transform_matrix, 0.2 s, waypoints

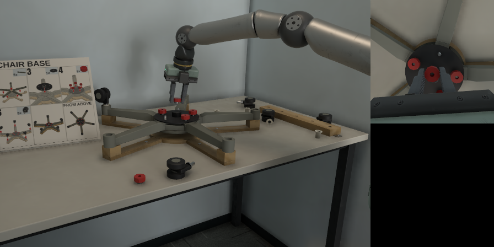R 804 -40 124, 20 -2 -98, -64 -76 -12, 29. Camera 75 974 427, 54 -79 -30, -82 -57 1
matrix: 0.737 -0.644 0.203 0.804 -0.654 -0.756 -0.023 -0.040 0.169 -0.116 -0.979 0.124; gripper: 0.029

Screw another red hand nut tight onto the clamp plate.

matrix: 0.903 -0.366 0.223 0.814 -0.366 -0.930 -0.043 -0.062 0.223 -0.043 -0.974 0.120; gripper: 0.019
